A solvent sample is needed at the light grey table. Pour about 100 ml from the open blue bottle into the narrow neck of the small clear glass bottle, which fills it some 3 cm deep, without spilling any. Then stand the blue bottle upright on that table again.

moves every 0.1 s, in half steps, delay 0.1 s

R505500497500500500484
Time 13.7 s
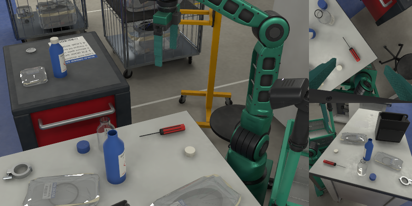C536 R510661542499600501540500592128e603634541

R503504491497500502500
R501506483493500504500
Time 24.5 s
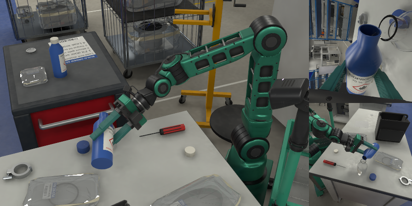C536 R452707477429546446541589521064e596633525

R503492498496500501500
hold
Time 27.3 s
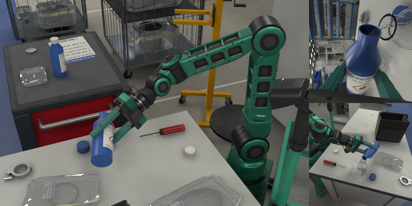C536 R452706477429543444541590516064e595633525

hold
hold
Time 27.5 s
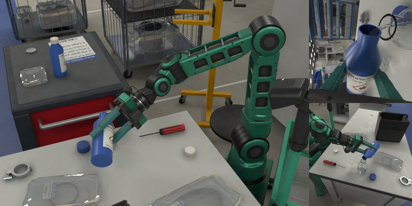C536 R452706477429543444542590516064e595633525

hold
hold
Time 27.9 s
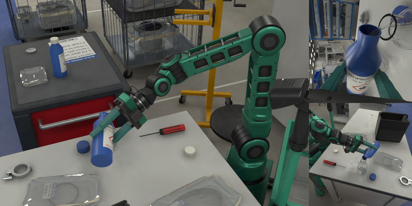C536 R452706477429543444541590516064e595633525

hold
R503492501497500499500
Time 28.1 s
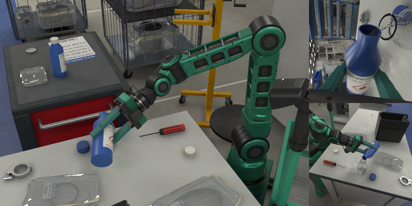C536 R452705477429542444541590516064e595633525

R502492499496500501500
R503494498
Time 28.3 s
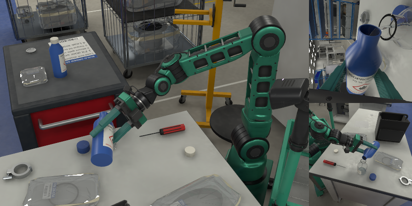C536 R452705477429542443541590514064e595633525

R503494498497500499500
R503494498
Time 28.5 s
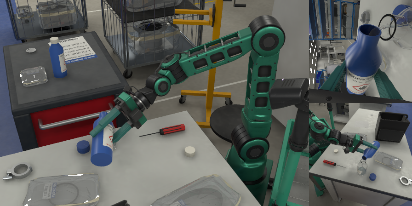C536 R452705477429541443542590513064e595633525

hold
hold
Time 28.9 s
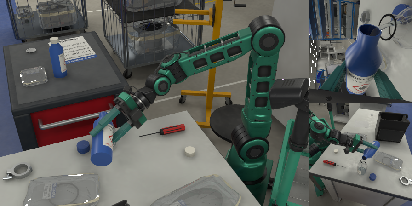C536 R452705477429541443542590513064e595633525

hold
hold
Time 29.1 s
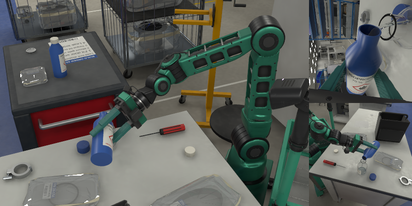C536 R452705477429541443542590513064e595633525

hold
hold
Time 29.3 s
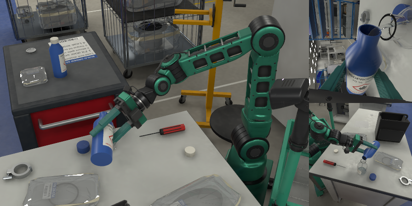C536 R452705477429541443542590513064e595633525

hold
hold
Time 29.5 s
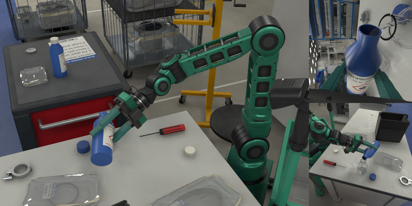C536 R452705477429541443542590513064e595633525

hold
R503500498506500501500
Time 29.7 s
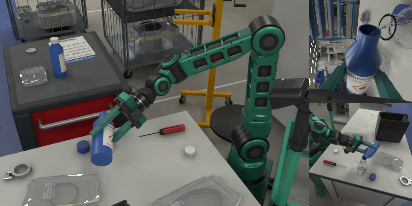C536 R452705477429541443542590513064e595633525

R503506501511500502500
R504514502521500503500
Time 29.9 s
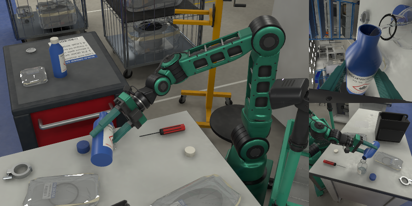C536 R452706477429543444541590517064e596633525

R504520502530500502500
R504512492534500501500
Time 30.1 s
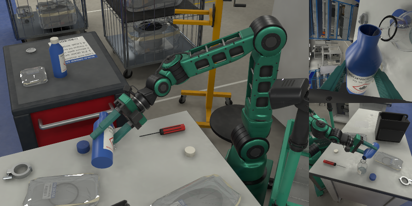C536 R452708477429549449540587527064e597633525

R503498483536500500500
R504486481537502502500
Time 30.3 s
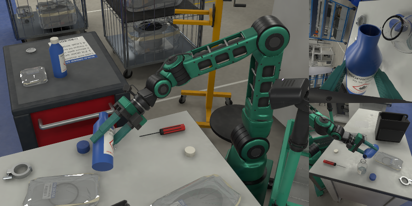C536 R452709476429555456540583539064e599633525

R504480478538500503500
R506476477536498507500
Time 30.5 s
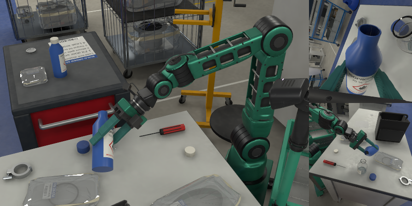C536 R452708474428559463540578548064e600633524

R506474477536496510500
R508474480536494510500
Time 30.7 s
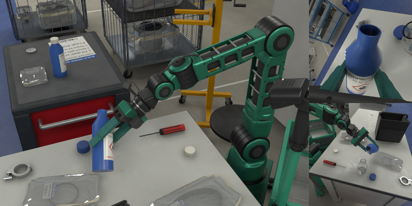C536 R452705472426562472536570562064e601633524

R509476482537494509500
R512480485534494508500
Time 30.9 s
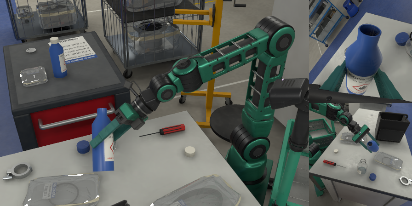C536 R453703470425563480532562572064e601633523

R513482487534492508500
R516484494537492509500
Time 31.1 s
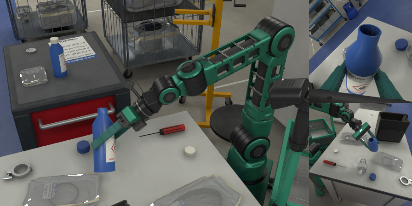C536 R454701469424563486528552580064e601633522

R518488495536492507500
R518494498536490507500
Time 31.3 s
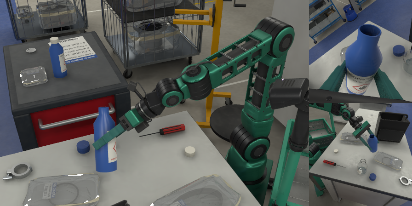C536 R456700469422562492524541588064e600633522

R518500502538490506500
R518506505537492504500
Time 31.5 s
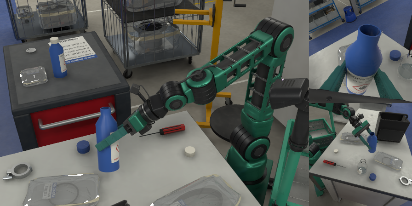C536 R457700469421561496520532593064e600633521

R518516505537492504500
R516534506537490504500
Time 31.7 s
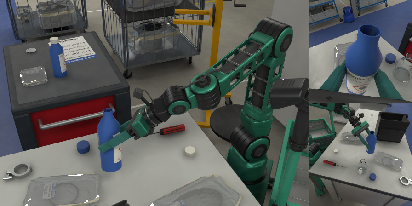C536 R459701470420560502517519597063e599633521

R515550504533490502500
R511560502520494501500
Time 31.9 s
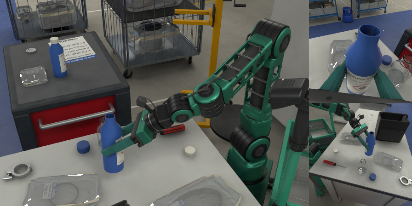C536 R461707471419558508512503599063e596633519

R507558500
R504546499502500499500
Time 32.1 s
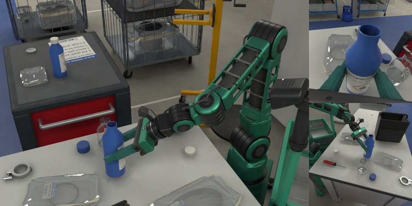C536 R461713471418557509511500599063e594633518

R503528498
R503516498
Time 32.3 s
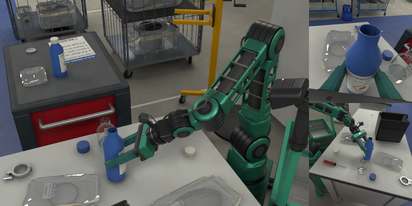C536 R461717471419557509511500599063e592633517

R503508498
R503502498
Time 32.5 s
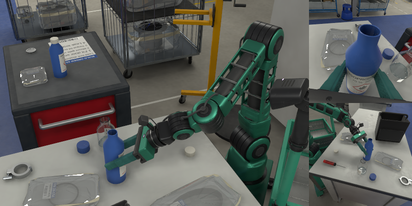C536 R461719471419558509511500599063e591633516

hold
hold
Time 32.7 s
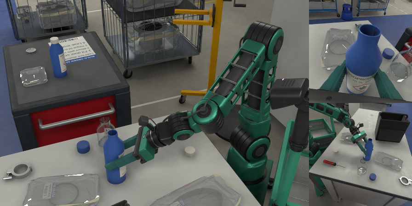C536 R461719471419558509511500599063e591633516

R503496501
hold
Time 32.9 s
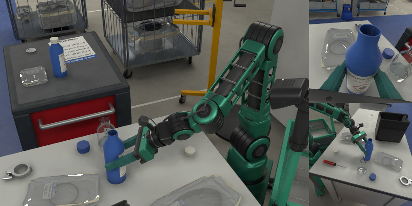C536 R461719471419558509511500599063e591633516

hold
hold
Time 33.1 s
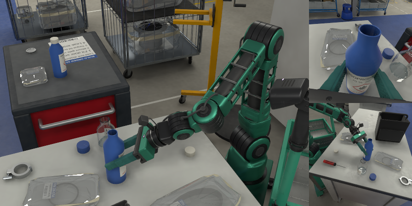C536 R461719471419558509511500599063e591633516

R502498496500500500526
hold
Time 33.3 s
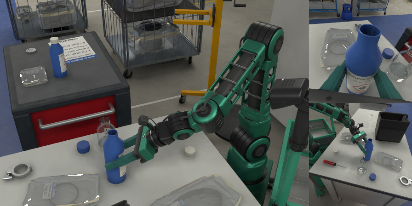C536 R461719471419558509511500599063e591633516

R503498498
hold
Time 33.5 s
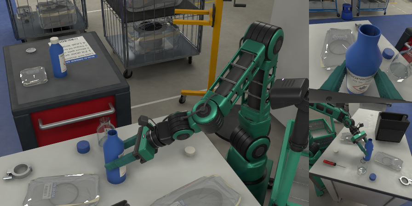C536 R461719471419558509511500599087e591633516

hold
hold
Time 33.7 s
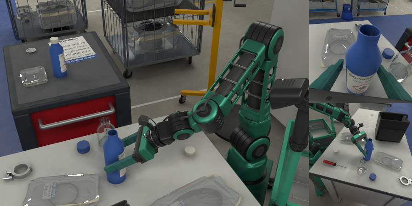C536 R461719471419558509511500599089e591633516

R502498499500500500522
R506498498
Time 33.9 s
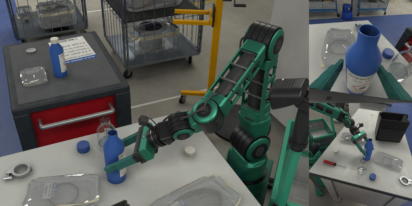C536 R461719471419558509511500599112e591633516

R512494497501500502500
R524484493
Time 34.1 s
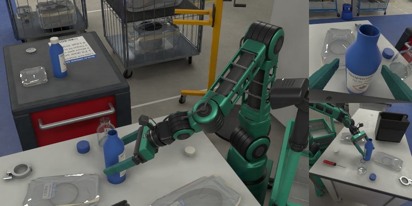C536 R462719471419557509511500599111e592633516

R540472492
R558454490
